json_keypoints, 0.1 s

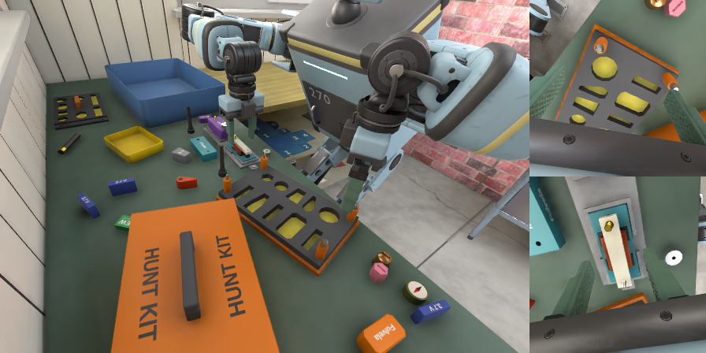R 413 -44 65, 0 0 -100, -100 1 0, 55. L 382 314 138, -1 1 -100, 87 49 0, 110. Base. Camera 728 497 419, -48 -62 -62, -83 56 7
{"right": {"points": [413.5, -43.7, 185.4, 450.4, -44.3, 65.3, 375.9, -43.6, 65.5]}, "left": {"points": [383.1, 312.8, 258.0, 438.5, 346.1, 137.9, 325.4, 282.1, 138.3]}, "base": [0.0, 0.0, 0.000]}

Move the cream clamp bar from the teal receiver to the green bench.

{"right": {"points": [413.6, -43.8, 179.4, 438.9, -44.2, 59.3, 387.4, -43.7, 59.5]}}
